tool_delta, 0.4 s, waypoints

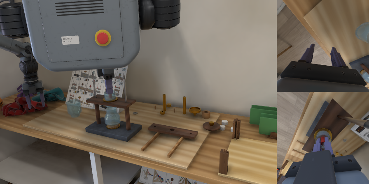R -163 386 1164, 0 100 -1, -26 1 97, 15. L -562 467 1251, 0 100 0, 96 0 26, 56. Base. Camera 611, -2 33 95, 100 7 0

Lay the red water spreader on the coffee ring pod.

R500500490500500500515 L500500500500500500500 B500500500
